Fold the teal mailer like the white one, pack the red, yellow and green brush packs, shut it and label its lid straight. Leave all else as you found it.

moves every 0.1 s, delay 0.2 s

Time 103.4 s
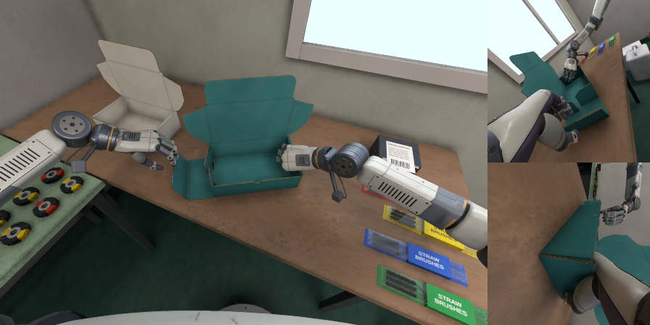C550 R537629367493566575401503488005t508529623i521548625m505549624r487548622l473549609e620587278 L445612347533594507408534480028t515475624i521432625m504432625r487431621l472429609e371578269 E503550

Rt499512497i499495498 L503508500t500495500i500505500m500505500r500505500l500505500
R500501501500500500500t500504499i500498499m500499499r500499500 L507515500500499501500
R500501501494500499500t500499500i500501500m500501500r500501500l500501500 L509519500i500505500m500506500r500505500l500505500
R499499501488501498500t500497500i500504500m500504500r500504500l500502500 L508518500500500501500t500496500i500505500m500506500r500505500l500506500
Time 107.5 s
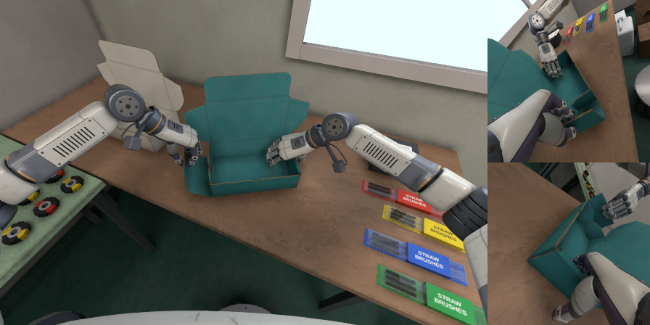C550 R537631367499594535401504487084t515497625i521596625m504596625r488597622l472597606e610583293 L460611349493600499403493478009t514470625i521447624m504445625r487446622l472444610e383577291 E503550

Lt500511500m500485500r501487499l501487499
Lt501502500m500492500r501493499l501495500
Ri503504500 Ll501497500
Lm500498500
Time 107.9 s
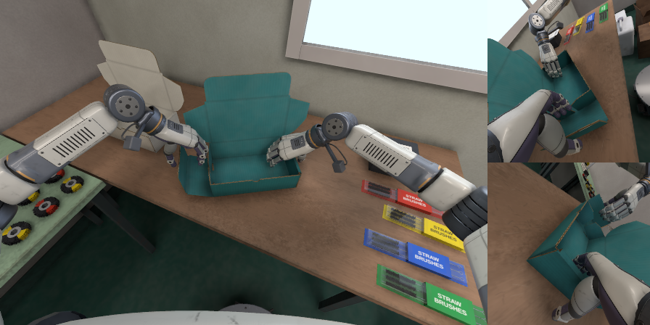C550 R537631367499594535401504487084t515497625i521596625m504596625r488597622l472597606e610583293 L460611349493600499403493478059t514492624i521417626m504419625r488419622l472416609e383577291 E503550

L500499502
L500487502
L501474502500500499500
Ri503504499 L501475502502501495500
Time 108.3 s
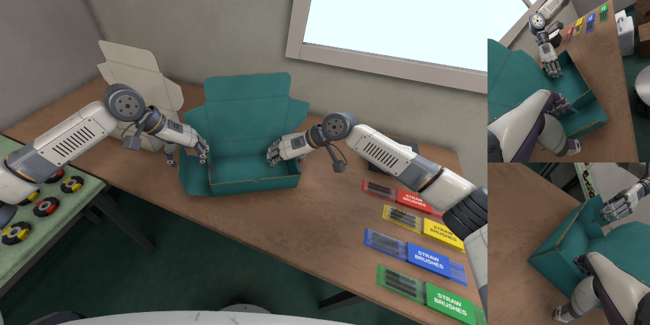C550 R537631367499594535401504487084t515497625i521596626m504596625r488597622l472597606e611583293 L460610349493600499403493478060t515491624i521416625m504416625r488415621l473413609e383577291 E503550

L499484502504501491500
L497494501505502487500
Ri503503499 L496499502506503485500
L496502502507503484500
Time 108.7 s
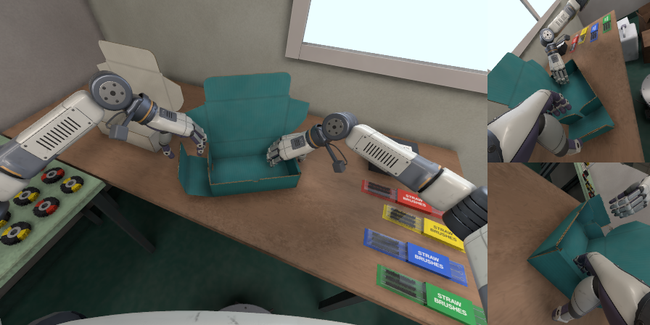C550 R537631367499594535401504487084t515497625i521596626m504596625r488597622l472597606e610583293 L461600349502600503402503479060t515491624i521416625m504416625r488415621l473413609e382575291 E503550

L496502502507502483500
L496502502507502483500
L496503502507503483500
L496505503507503483500
